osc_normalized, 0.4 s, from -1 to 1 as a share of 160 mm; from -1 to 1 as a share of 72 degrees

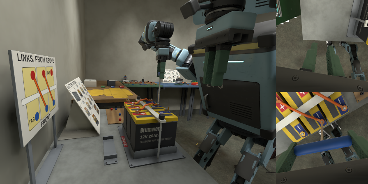R 369 -161 319, 0 0 -100, -47 -88 0, 99. L 470 176 333, -1 0 -100, -34 -94 1, 20. Base. Camera 751 364 352, -44 -88 -19, -90 44 5

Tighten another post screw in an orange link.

[-0.003, 0.001, 0.034, 0.001, 0.000, -0.279, -0.62, 0.000, 0.000, 0.000, 0.000, 0.000, 0.000, 0.64, 0.000, 0.000, 0.000]
